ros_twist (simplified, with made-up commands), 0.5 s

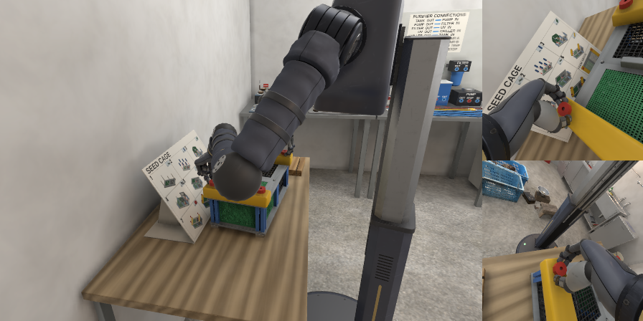R 315 -234 180, 0 0 -100, -87 49 0, 24, tips 15 27 124, 24 66 125, 6 65 125, -10 42 56, -22 42 51. L 445 121 180, 0 0 -100, -91 41 0, 24, tips 15 -26 124, 24 -65 125, 6 -65 125, -10 -43 56, -22 -42 51. Base. Camera -69 875 647, 43 -81 -40, -89 -46 -3

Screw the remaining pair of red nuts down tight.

right_twist: {linear: {x: 0.001, y: 0.001, z: -0.001}, angular: {x: -0.02, y: 0.00, z: -1.58}}
right_gripper: {position: 0.006}
right_thumb: {thumb_x: 0.006, thumb_y: 0.046, thumb_z: -0.023}
right_index: {index_x: -0.004, index_y: -0.026, index_z: -0.011}
right_middle: {middle_x: -0.002, middle_y: -0.020, middle_z: -0.010}
right_ring: {ring_x: -0.001, ring_y: 0.001, ring_z: 0.000}
right_little: {little_x: 0.000, little_y: 0.002, little_z: -0.002}
left_twist: {linear: {x: -0.001, y: 0.000, z: 0.000}, angular: {x: 0.01, y: 0.00, z: -1.59}}
left_gripper: {position: 0.007}
left_thumb: {thumb_x: 0.007, thumb_y: -0.049, thumb_z: -0.025}
left_index: {index_x: -0.004, index_y: 0.026, index_z: -0.009}
left_middle: {middle_x: -0.002, middle_y: 0.023, middle_z: -0.010}
left_ring: {ring_x: 0.001, ring_y: 0.000, ring_z: 0.000}
left_little: {little_x: 0.000, little_y: 0.000, little_z: 0.000}
cmd_vel: {linear: {x: 0.000, y: 0.000}, angular: {z: 0.000}}
